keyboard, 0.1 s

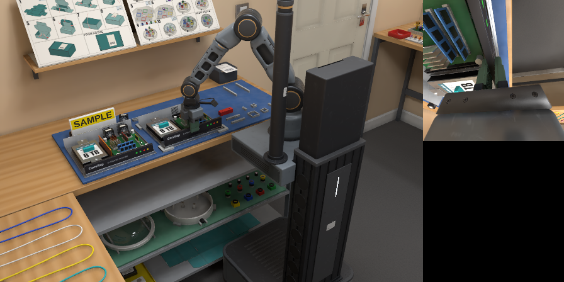R -99 884 1558, 1 100 1, 54 0 -84, 9. Base. Camera 1810, -1 52 85, 100 2 0

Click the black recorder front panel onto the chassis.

> d1 f2 x9
